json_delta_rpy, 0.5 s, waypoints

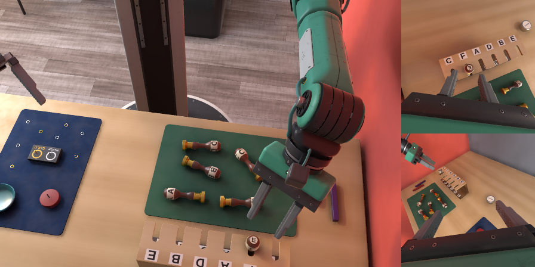R 385 -251 260, 66 52 -54, 61 -79 -1, 110. L 578 142 157, 37 -41 -84, -74 -67 0, 42. Base. Camera 815 -7 796, -55 9 -83, 16 99 0

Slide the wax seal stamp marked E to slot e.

{"left": {"position": {"x": 17.3, "y": -21.5, "z": -46.9}}}
